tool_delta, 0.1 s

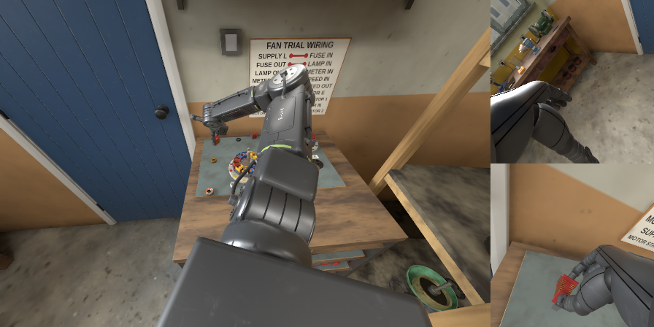R -137 453 661, -25 97 9, 33 0 94, 14, tips 13 21 104, 13 58 105, 5 37 53, -9 35 47, -18 34 43. L -504 340 -221, 0 100 0, 97 0 -26, 81, tips 13 10 103, 18 -89 104, 3 -90 105, -11 -90 102, -24 -88 86. Base. Head -75 43. Camera 1407, 0 68 73, 100 0 0

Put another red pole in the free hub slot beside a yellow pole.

R454501475494500524486t501509498i501491498m500500500r500500500l501500500 L500500500500500500500 B500500500 E500500
